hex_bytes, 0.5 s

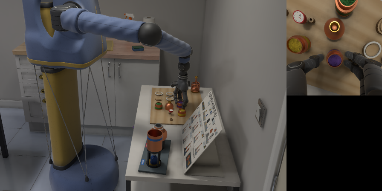R 264 958 1883, 0 100 0, -29 0 96, 63, tips 0 -43 177, 15 42 178, -15 42 178. Base. Camera 994, 1 43 90, 100 -2 0

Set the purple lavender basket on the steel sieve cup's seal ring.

8017FD805800800800B34800879800800790800800790800800800800
